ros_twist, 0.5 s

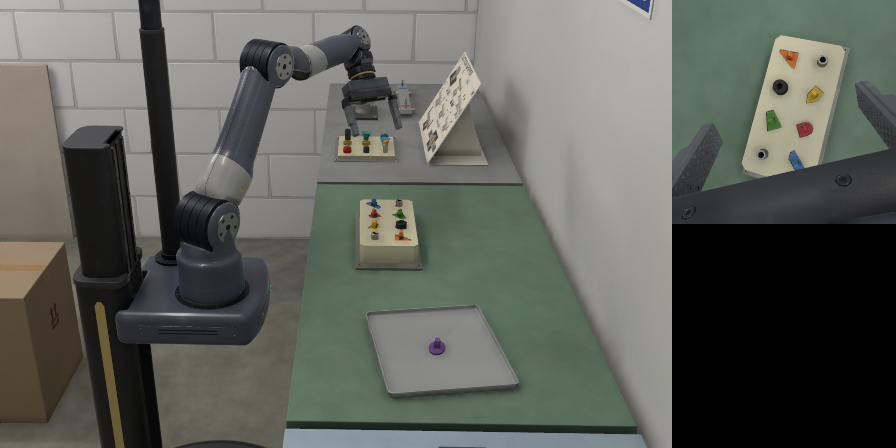R 421 357 293, 28 -51 -82, -87 -49 1, 110. Base. Camera 400 -1549 930, -4 90 -43, 100 4 0

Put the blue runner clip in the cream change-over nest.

finished: true
